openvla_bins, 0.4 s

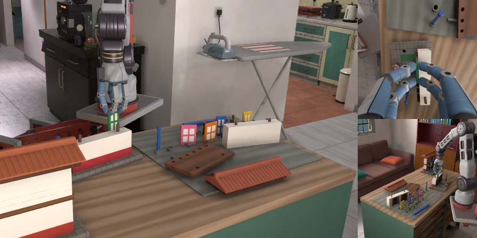R -200 -31 1349, -4 94 34, 68 27 -68, 2, tips 18 -9 146, 18 9 147, -18 9 146, -18 -9 146. Base. Camera 603, 5 -94 -34

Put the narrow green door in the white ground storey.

127 146 134 128 128 128 0 128 128 128 128 128 128 128 128 128 128 128 128 128 128 128
